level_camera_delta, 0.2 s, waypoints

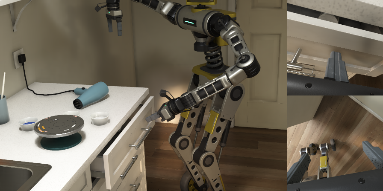R -183 502 2371, 0 100 0, -47 0 89, 110. L -21 796 1839, -83 49 25, 29 0 96, 0. Camera 1617, -2 35 94, 100 6 0

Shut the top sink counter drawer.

R499500500 L460510510500500501500
